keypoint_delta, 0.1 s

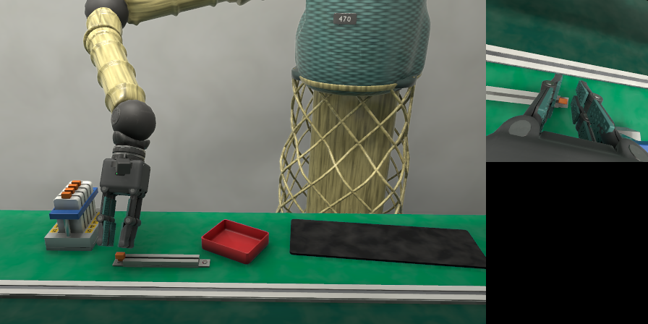R -238 442 713, -8 82 -56, -99 0 14, 28. Base. Camera 1257, 0 37 93, 100 0 0

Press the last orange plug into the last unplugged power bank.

R496512500507499500507499496 B500500500
